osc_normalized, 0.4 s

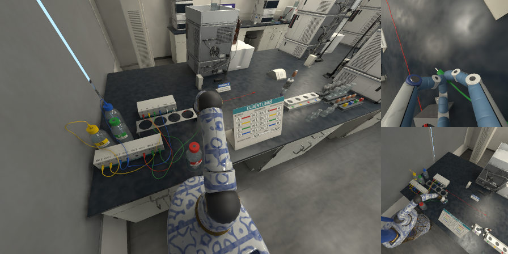R 654 -271 69, 28 -51 -81, -39 71 -58, 1, tips 0 -4 138, 10 2 143, -11 3 142. Base. Camera 13 123 796, 62 -23 -75, -35 -94 0

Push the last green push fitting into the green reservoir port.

[-0.002, 0.293, 0.544, 0.080, -0.087, -0.058, 0.77, 0.000, 0.000, 0.000, 0.000, 0.000, 0.000, 0.000, 0.000, 0.000, 0.000, 0.000, 0.000]
